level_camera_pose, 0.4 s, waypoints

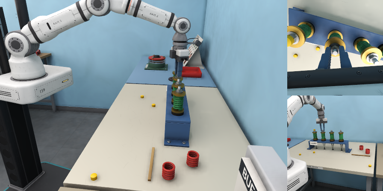R 171 288 992, 0 100 0, 23 0 -97, 18. Base. Camera 507, 0 38 92, 100 -1 0
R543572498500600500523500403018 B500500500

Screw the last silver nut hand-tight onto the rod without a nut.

R543572498500600500523500403033
